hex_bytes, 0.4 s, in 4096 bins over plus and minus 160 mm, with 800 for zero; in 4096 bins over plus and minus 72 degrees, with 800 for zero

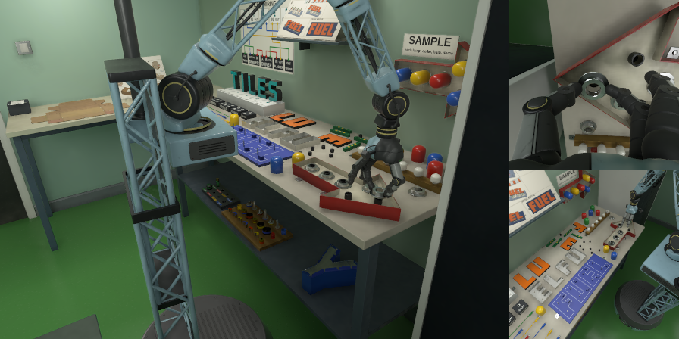R 380 544 1015, -1 100 0, -55 0 84, 41, tips 0 -34 176, 30 95 176, 0 31 178, -30 95 176. Camera 630, -2 42 91, 100 4 0

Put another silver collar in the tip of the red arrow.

80080C84D8027FA800D41800800800800800800800800800800800800
